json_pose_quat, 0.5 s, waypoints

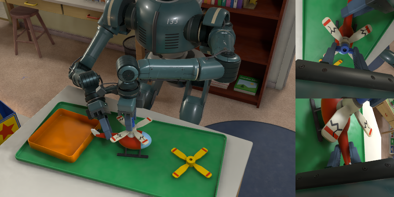R 550 10 59, 46 61 -64, 66 25 71, 23. L 526 86 134, 0 -1 -100, -97 -25 0, 42. Base. Camera 1170 477 848, -69 -35 -64, -43 90 -3
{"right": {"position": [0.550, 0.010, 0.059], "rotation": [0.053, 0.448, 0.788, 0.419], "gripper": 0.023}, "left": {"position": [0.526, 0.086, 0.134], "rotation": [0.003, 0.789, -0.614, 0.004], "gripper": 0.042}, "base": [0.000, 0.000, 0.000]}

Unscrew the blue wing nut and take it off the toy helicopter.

{"right": {"rotation": [0.053, 0.449, 0.787, 0.420], "gripper": 0.018}, "left": {"position": [0.525, 0.085, 0.134], "rotation": [0.006, 0.995, -0.102, -0.001], "gripper": 0.039}}
